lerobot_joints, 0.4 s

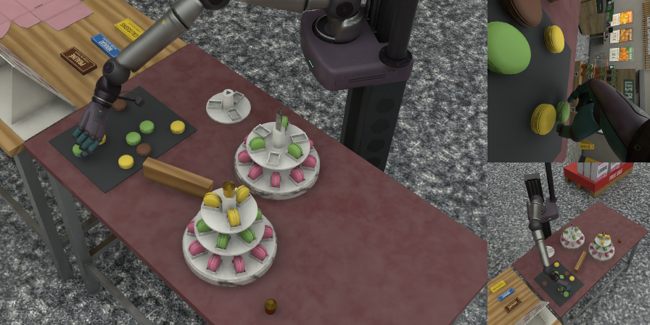R joints 6 82 15 44 -125 -31 29, 825 101 29, 64 -6 -76, 8 100 0, 31, tips 15 15 124, 15 79 125, 6 44 74, -10 40 66, -21 39 59. Torso joints 753. Base. Camera 665 1454 1439, -15 -64 -75, -98 22 1
{"j1.pos": 5.7, "j2.pos": 82.0, "j3.pos": 14.5, "j4.pos": 43.9, "j5.pos": -124.7, "j6.pos": -30.7, "j7.pos": 29.4, "grip.pos": 32, "thumb_x.pos": 14.8, "thumb_y.pos": 15.2, "thumb_z.pos": 124.2, "index_x.pos": 14.5, "index_y.pos": 78.8, "index_z.pos": 125.4, "middle_x.pos": 6.4, "middle_y.pos": 43.8, "middle_z.pos": 74.2, "ring_x.pos": -9.6, "ring_y.pos": 40.3, "ring_z.pos": 66.0, "little_x.pos": -20.9, "little_y.pos": 39.3, "little_z.pos": 59.2, "t1.pos": 752.6, "forward.pos": 0.0, "left.pos": 0.0, "turn_left.pos": 0.0}

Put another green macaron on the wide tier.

{"j1.pos": 5.8, "j2.pos": 82.8, "j3.pos": 14.7, "j4.pos": 43.5, "j5.pos": -124.5, "j6.pos": -30.6, "j7.pos": 28.7, "grip.pos": 32, "thumb_x.pos": 14.7, "thumb_y.pos": 15.4, "thumb_z.pos": 124.2, "index_x.pos": 14.5, "index_y.pos": 79.0, "index_z.pos": 125.4, "middle_x.pos": 6.4, "middle_y.pos": 43.9, "middle_z.pos": 73.9, "ring_x.pos": -9.7, "ring_y.pos": 39.8, "ring_z.pos": 65.5, "little_x.pos": -21.1, "little_y.pos": 39.2, "little_z.pos": 58.9, "t1.pos": 752.7, "forward.pos": 0.1, "left.pos": -0.1, "turn_left.pos": 0.0}
